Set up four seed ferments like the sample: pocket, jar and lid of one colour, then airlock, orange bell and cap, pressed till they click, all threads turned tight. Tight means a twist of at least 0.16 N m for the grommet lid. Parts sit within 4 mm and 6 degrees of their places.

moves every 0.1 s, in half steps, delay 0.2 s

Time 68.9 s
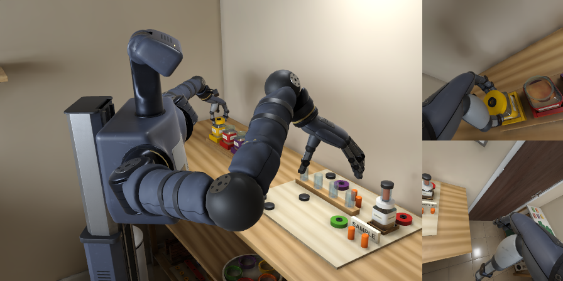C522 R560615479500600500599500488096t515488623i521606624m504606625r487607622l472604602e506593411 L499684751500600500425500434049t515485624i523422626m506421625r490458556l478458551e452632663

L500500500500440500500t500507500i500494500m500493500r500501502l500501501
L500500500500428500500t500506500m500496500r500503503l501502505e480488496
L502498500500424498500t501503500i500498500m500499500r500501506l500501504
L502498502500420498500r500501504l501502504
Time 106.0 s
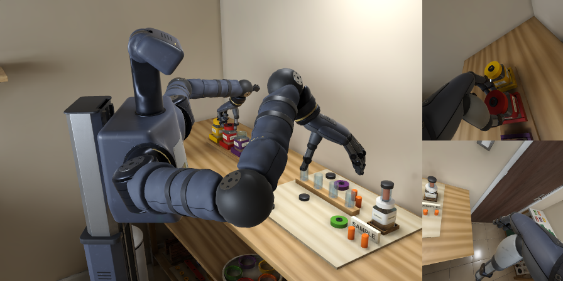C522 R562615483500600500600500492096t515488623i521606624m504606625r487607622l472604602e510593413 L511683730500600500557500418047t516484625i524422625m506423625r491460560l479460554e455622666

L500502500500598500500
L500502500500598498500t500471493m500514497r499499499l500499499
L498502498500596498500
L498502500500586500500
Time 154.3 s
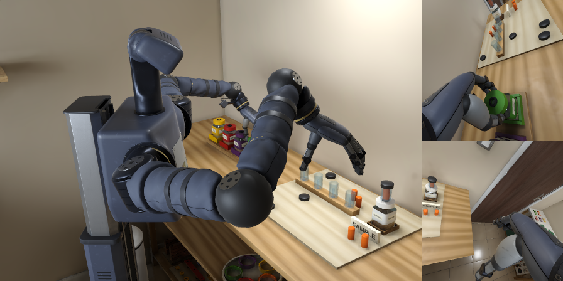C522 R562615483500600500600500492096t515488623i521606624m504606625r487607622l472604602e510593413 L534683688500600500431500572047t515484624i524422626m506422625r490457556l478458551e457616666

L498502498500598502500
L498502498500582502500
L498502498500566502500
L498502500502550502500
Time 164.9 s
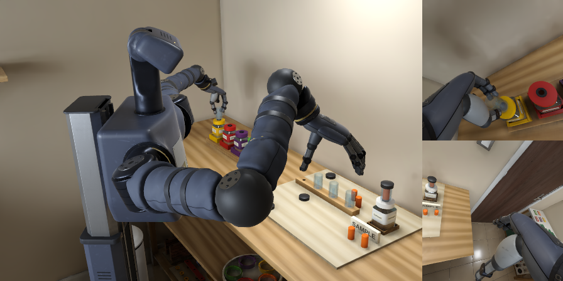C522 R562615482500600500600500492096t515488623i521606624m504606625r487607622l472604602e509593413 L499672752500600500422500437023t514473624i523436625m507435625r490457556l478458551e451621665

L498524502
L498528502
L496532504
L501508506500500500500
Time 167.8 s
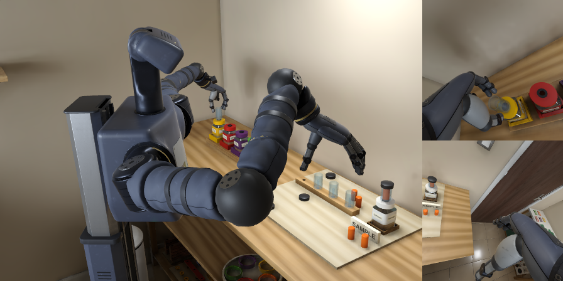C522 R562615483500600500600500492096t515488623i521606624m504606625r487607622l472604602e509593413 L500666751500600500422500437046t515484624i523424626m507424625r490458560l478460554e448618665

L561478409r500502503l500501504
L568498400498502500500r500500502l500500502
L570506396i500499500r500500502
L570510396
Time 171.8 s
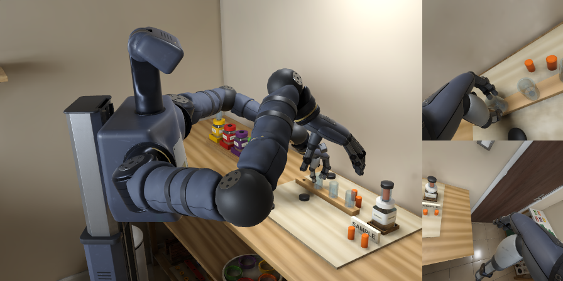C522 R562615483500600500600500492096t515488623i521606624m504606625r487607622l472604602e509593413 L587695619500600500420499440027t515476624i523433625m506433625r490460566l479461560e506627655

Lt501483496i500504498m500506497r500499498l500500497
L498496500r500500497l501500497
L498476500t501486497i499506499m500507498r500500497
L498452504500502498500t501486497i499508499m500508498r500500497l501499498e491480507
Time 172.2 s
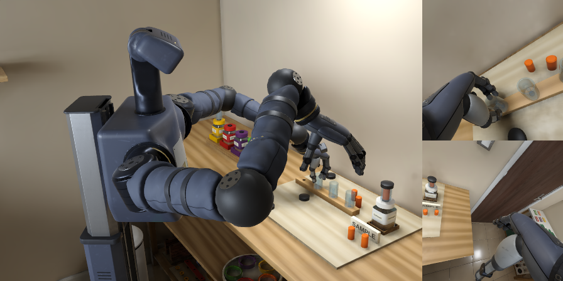C522 R562615483500600500600500492096t515488623i521606624m504606625r487607622l472604602e509593413 L587695619500600500420499441025t515473624i524434625m506434625r490460564l478461558e506627655

L488428519500506500500i499508498m500509497r500500497l501500498e474466518
L472416538500508500500t502485496r500500497l500500498
L454428564500510500500t502483496i498508498r500500497l500500498
L440450587500512500500t502482495m499509497l500500498
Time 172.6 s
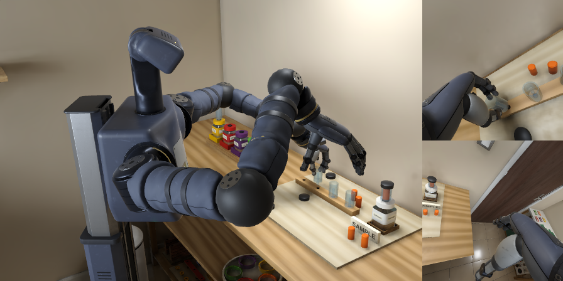C522 R562616483500600500600500492096t515488623i521606624m504606625r487607622l472604602e509593413 L585683622500600500418500443024t515474624i524435625m507434625r490460561l479460555e500621659

L433466598500512500500t502481495i498508498r500499497l500499498
L432474600500512500500t502481494i499509497l500499498
L430478600500512500500m500510496
L430478600500512500500t502480494i499510497r499499499l500499499
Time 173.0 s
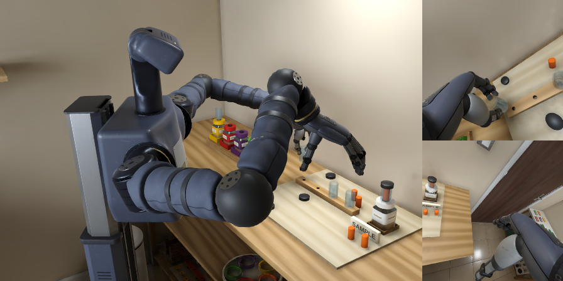C522 R562615483500600500600500492096t515488623i521606624m504606625r487607622l472604602e509593413 L572672640500600500413500450024t515473624i523434625m506434625r491459558l479460552e476615666

L430478600500512500500
L432478602500512500500r499498499e409484490
L432478602500512500500e415492486
L430478600500512500500
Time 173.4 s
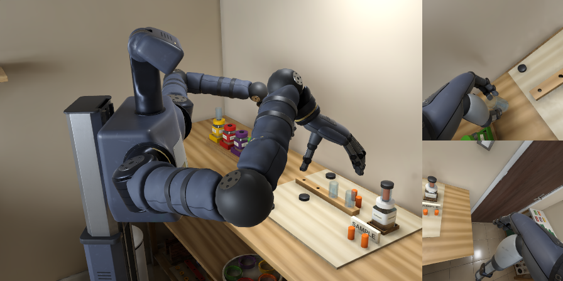C522 R562615483500600500600500492096t515488623i521606624m504606625r487607622l472604602e509593413 L557668662500600500409500458024t515473624i524434625m506434625r490458556l478459551e453610666

L430478600500512500500
L430478600502512502500
L432476600502512500500e465508489
L432478600500512500500e475518492
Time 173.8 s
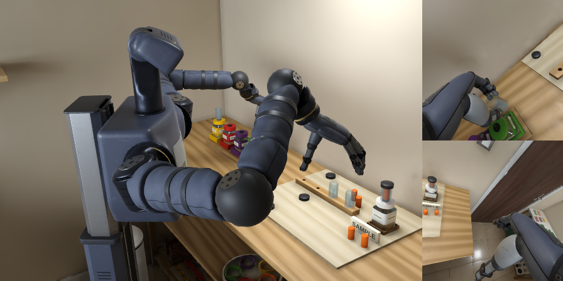C522 R562615483500600500600500492096t515488623i521606624m504606625r487607622l472604602e509593413 L542663684501600500406500466024t515473624i524434625m506434625r490457556l478458551e440609662

L430480600500512500500e488518497
L430478600502514502500e498520500
L430478600502514500500e510516503
L433486598500512500500
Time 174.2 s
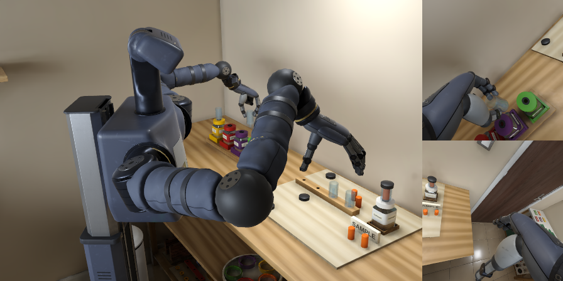C522 R562615483500600500600500492096t515488623i521606624m504606625r487607622l472604602e509593413 L528658706501600499403500474024t515473624i524434625m506434625r490457556l478458551e436613661

L437508591502512502500
L449530576502510502500
L468546547502506500500
L486546519502504500500
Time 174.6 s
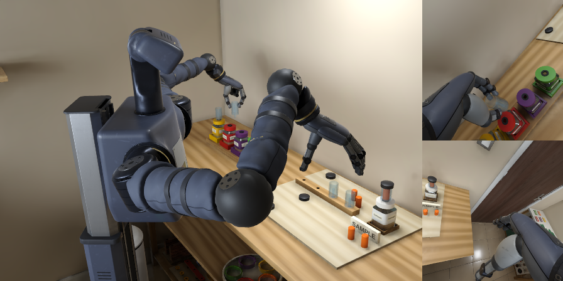C522 R562615483500600500600500492096t515488623i521606624m504606625r487607622l472604602e509593413 L514658726500600500401500484024t515473624i524434625m506434625r490457556l478458551e443616664

L498530504
L500512500
hold
hold
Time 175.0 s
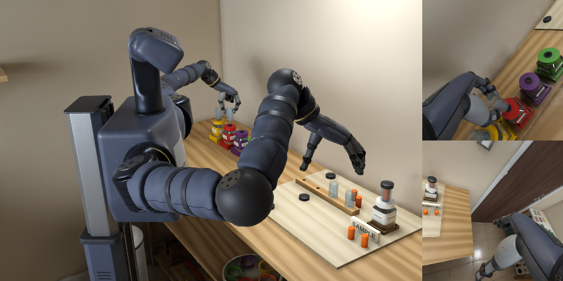C522 R562615483500600500600500492096t515488623i521606624m504606625r487607622l472604602e509593413 L511666731500600500401500486024t515473624i524434625m506434625r490457556l478458551e445618664

hold
L498500500t503476492i498512496m499512495
L498504500t504467487i497517494m499517493
L496508500t504466486i497518494
L496510500t504465485m500518492
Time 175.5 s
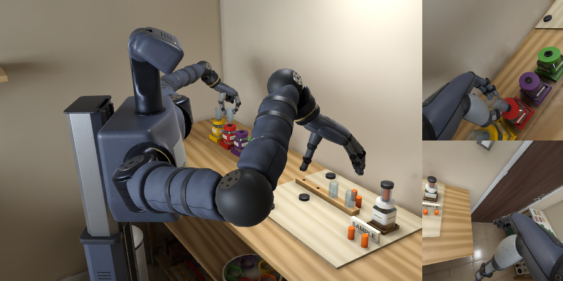C522 R562615483500600500600500492096t515488623i521606624m504606625r487607622l472604602e509593413 L511666731500600500401500486023t516473624i524434625m506435625r490457556l478458551e445618664

L498510500i498519493
L500512498
L500512498
L500510500
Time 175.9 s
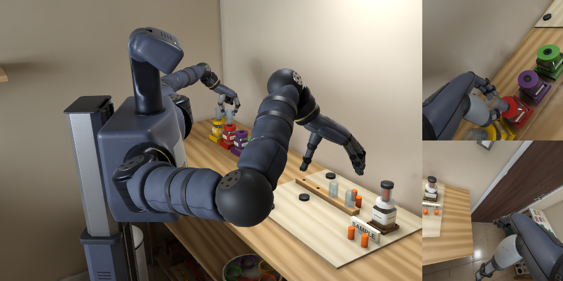C522 R562615483500600500600500492096t515488623i521606624m504606625r487607622l472604602e509593413 L510668731500600500401500486023t516472624i524435625m506435625r490457556l478458551e444619664

L500510500
L500510500
L500510500
L500512500
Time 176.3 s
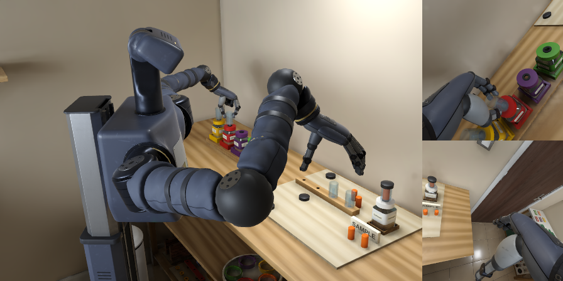C522 R562615483500600500600500492096t515488623i521606624m504606625r487607622l472604602e509593413 L511671731500600500401500486023t516472624i524435625m506435625r490457556l478458551e444619664

L500512500
L500516500
L500522502
L498526502
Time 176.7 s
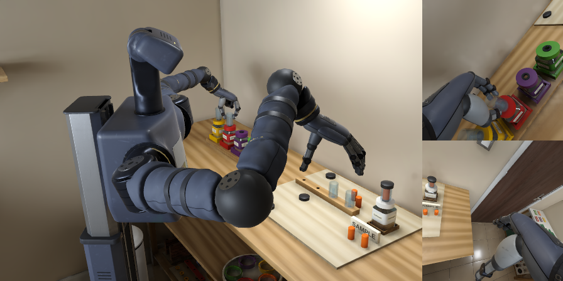C522 R562615482500600500600500492096t515488623i521606624m504606625r487607622l472604602e509593413 L511672731501600501401501486022t515472624i524435625m506435625r490457556l478458551e445620664

L498530502t504465485i497517494
L498534502
L501506506498500502500
L499504506
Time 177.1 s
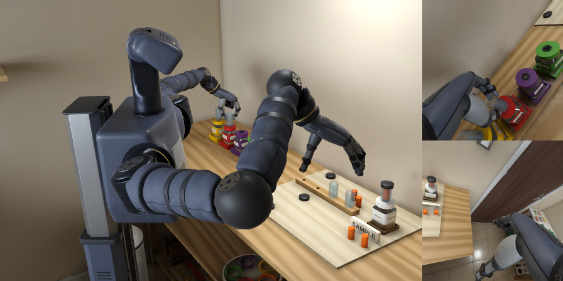C522 R561615482500600500600500492096t515488623i521606624m504606625r487607622l472604602e509593413 L511672730502600501401502486022t515473624i524436625m506435624r490457556l478458551e445620664

hold
hold
hold
hold
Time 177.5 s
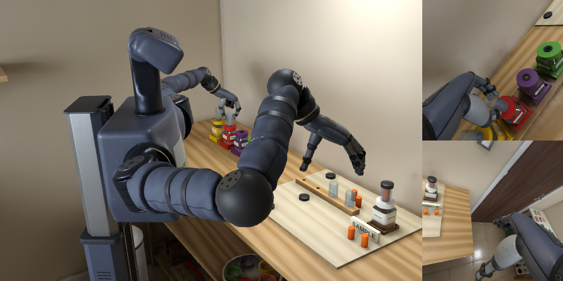C522 R562615482500600500600500492096t515488623i521606624m504606625r487607622l472604602e509593413 L511672731501600500401501486023t515473624i524436625m506435625r490457556l478458551e445620664

L498508502500502502500t504461483i497519494m499519492
L498514500t505460482i497519493
L498518500m499520491
L498522502
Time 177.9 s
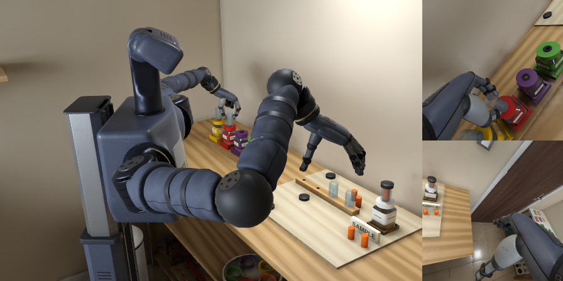C522 R562615482500600500600500492096t515488623i521606624m504606625r487607622l472604602e509593413 L511672731501600500401501486022t515473624i525436625m506435625r490457556l478458551e445620664

L498528502
L498532502
L498534504
L497538506
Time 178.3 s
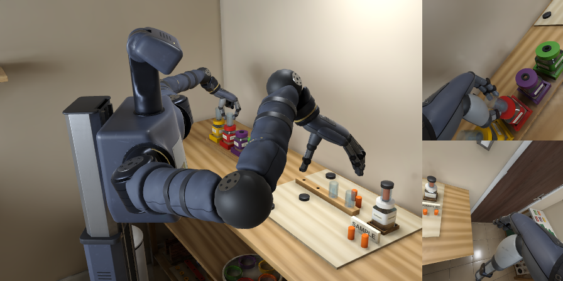C522 R561615482500600500600500492096t515488623i521606624m504606625r487607622l472604602e509593413 L511673730502600501401502486022t514473624i525436625m506435624r490457556l478458551e445620664

L495544506
L503508508498500500500
hold
hold
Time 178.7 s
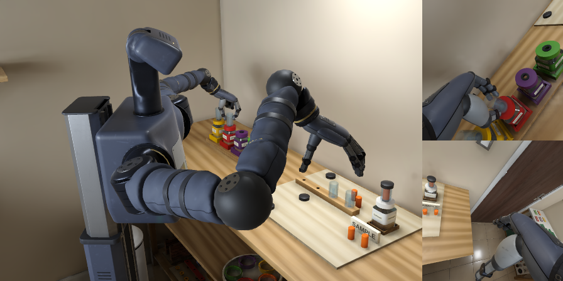C522 R561615481500600501600500492096t515488623i521606624m504606625r487607622l472604602e509593413 L511673730502600501401502486022t514473624i525437624m506435624r490457556l478458551e445621664

hold
hold
hold
L502508504500502502500t504464485i496515495m499516493
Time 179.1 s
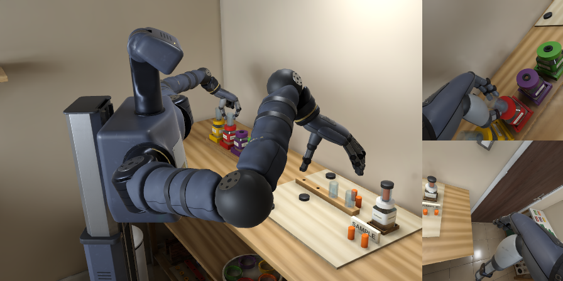C522 R561615482500600500600500492096t515488623i521606624m504606625r487607622l472604602e509593413 L511673731502600500401502486022t515474624i525437624m506436624r490457556l478458551e445621664

L500506502t501484496i498506498m500507498
L500506502t500501500i501500500m500499500
Lt500502500i501499500m500498500
L500502502t500502500i501497500m500497500
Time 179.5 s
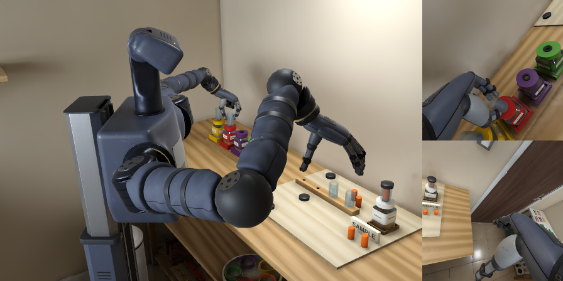C522 R562615482500600500600500492096t515488623i521606624m504606625r487607622l472604602e509593413 L512673731502600500401502487024t514475624i524436624m506436624r490457556l478458551e445620664

L500494502500498500500t500502500i500496500m500496500
L500474502t500509500i499488501m500490501r500501504l500500502
L500452496t500509500i499490501l500501503
L510430479500502500500r501503504l501503504
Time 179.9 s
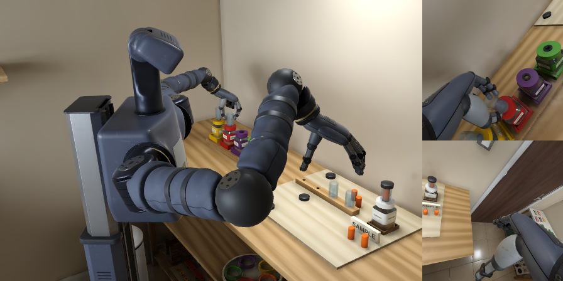C522 R562615483500600500600500492096t515488623i521606624m504606625r487607622l472604602e509593413 L512672731502600500401502486032t515479624i525432625m506431624r490457556l478458551e445620664

L524424460t501500500i499498500r500501505l501502505
L544446434500504500500r500501505l500500503
L558476413500504500500t500498500m500499500r500500504l500500503
L567496404500504500500t500499500
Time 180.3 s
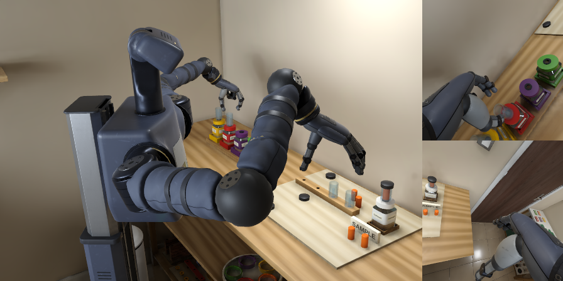C522 R562615483500600500600500492096t515488623i521606624m504606625r487607622l472604602e509593413 L514659727502600501401502487047t515486624i524424625m506424625r490460561l479461556e443616664

L567506402
L568510400500504500500r500500501l501500501
L568510400
L568508400498504498500
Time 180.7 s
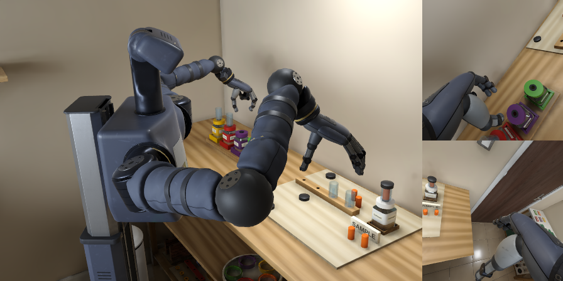C522 R562615483500600500600500492096t515488623i521606624m504606625r487607622l472604602e509593413 L529657704501600501401501490046t515484624i524423625m506423625r490460565l478461559e438613662

L568508400498504498500
L568510400500504500500
L567510402500504500500
L567508402
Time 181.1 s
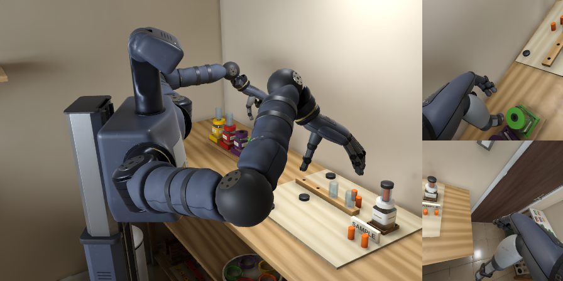C522 R562615483500600500600500492096t515488623i521606624m504606625r487607622l472604602e509593413 L544659683502600501400502492046t515484624i524423625m506423625r490460566l479461559e443610664

L567508402498504500500e559510513
L568508400
L567508402500504500500
L565510402
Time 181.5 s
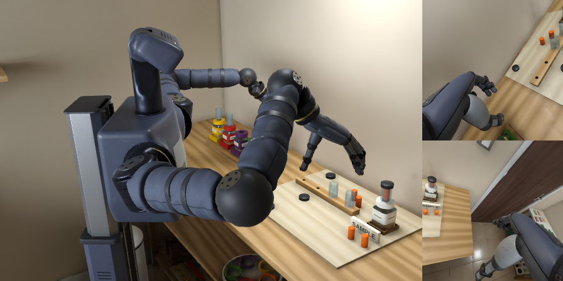C522 R562615483500600500600500492096t515488623i521606624m504606625r487607622l472604602e509593413 L558661661502600501400502495046t515484624i524423625m506423625r490460566l479461559e456612666

L567510402500504500500
L568508400
L568508400500504500500
L567510402
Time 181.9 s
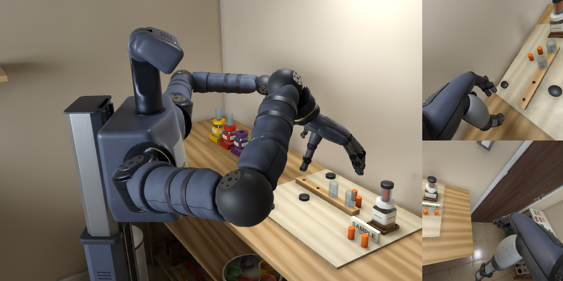C522 R562615483500600500600500492096t515488623i521606624m504606625r487607622l472604602e509593413 L573663639501600501400501498046t515484624i524423625m506423625r490460566l479461559e475614666

L565514402500504498500
L565524404e599514467
L561536409500502500500
L551556426500504500500
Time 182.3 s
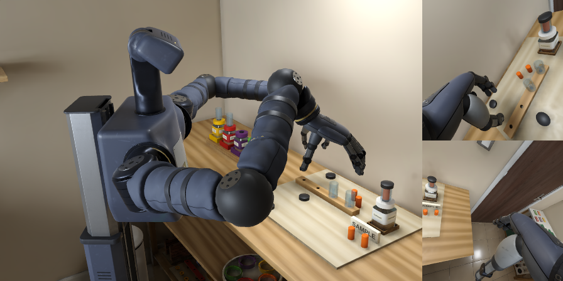C522 R562615483500600500600500492096t515488623i521606624m504606625r487607622l472604602e509593413 L587666618502600501400502501046t515484624i524423625m506423625r490460566l479461559e497619661

L537576445
L521572470500502498500
L507556489
L500530500
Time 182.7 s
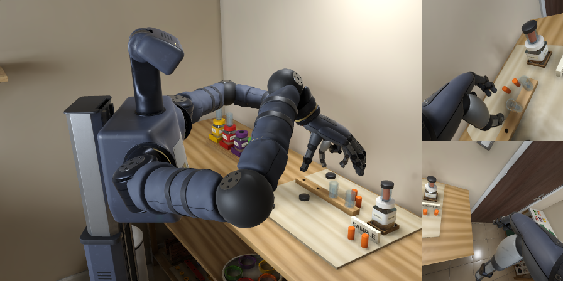C522 R562615483500600500600500492096t515488623i521606624m504606625r487607622l472604602e509593413 L597679603501600501400501503046t515484624i524423625m506423625r490460566l479461559e510624654

hold
L500500500
hold
hold
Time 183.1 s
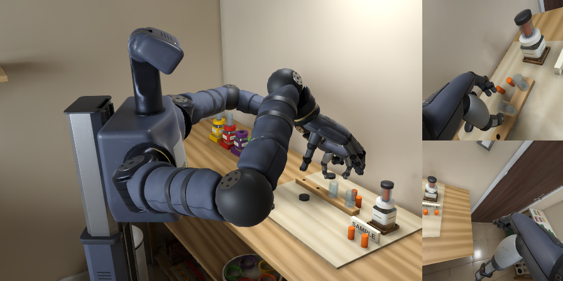C522 R562615483500600500600500492096t515488623i521606624m504606625r487607622l472604602e509593413 L598684603502600501400502503046t515484624i524423625m506423625r490460566l479461559e510625653

hold
L496504500t500495500i500505500m500505500
L492508497
L492518495t500495500i500505500m500505500
L496528498t500496500i500505500m500505500
L498536500t500496500i500505500m500505500
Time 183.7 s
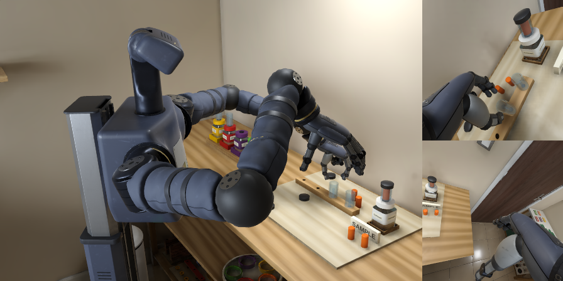C522 R562615483500600500600500492096t515488623i521606624m504606625r487607622l472604602e509593413 L597686602502600501400502503037t515480624i524428625m506427625r490460566l479461559e510626653

L498536500t500496500i500505500m500505500
L500528500t500496500i500505500m500505500
L500518500t499500500i500501500m500505500
L500510500t500496499i499502499m500501499
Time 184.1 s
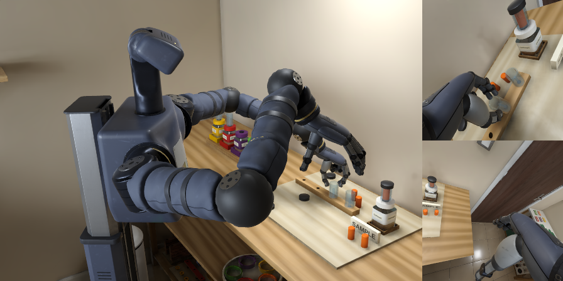C522 R562615483500600500600500492096t515488623i521606624m504606625r487607622l472604602e509593413 L596693602502600501400502503028t515476625i524433626m506433625r490460566l479461559e510629653

Lt501487497i499506498m500504498r500500498l500500498
Lt502479494i499509497m500507496r500500497
Lt503478494i499510498m500509497r500500497l501500497
Li499510497r500500497
